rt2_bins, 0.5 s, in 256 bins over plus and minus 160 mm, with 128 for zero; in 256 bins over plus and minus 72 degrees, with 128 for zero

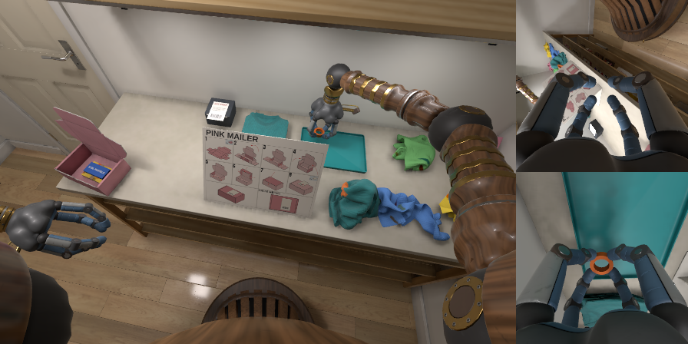R 819 -278 877, 0 0 -100, -53 85 0, 39, tips 0 -28 178, 27 0 178, 1 31 179, -33 0 178. L 305 440 1035, 3 -75 -67, -72 44 -53, 39, tips 0 29 179, 29 0 179, 0 -29 179, -29 0 179. Base. Head 0 58. Camera 105 2 1679, 53 0 -85, 0 -100 0

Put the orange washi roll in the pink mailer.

0 88 150 183 128 128 128 223 128 128 128 128 128 128 128 128 128 128 128 128 128 128 128 128 128 128 204 128 128 128 128 128 128 128 128 128 128 128 128 128 128 128 128 128
